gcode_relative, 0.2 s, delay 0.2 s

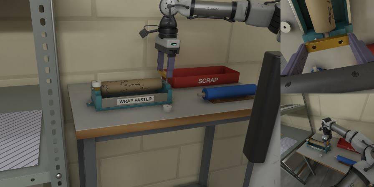R 658 264 105, 0 1 -100, 96 28 0, 76. Camera -228 385 350, 94 -4 -35, -3 -100 3

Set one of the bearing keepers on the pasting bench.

G91 G1 X37.7 Y20.3 Z5.0 A0.0 B0.0 C0.0 S65.7
